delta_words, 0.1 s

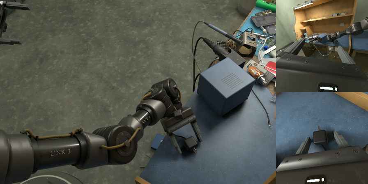R 105 885 399, 37 64 -67, -88 0 -48, 78. L -422 540 680, 99 7 -15, -16 38 -91, 110. Camera 1654, -7 81 58, 100 9 0

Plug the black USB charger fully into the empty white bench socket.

R right 0 tipaway 0 close 38 L right 0
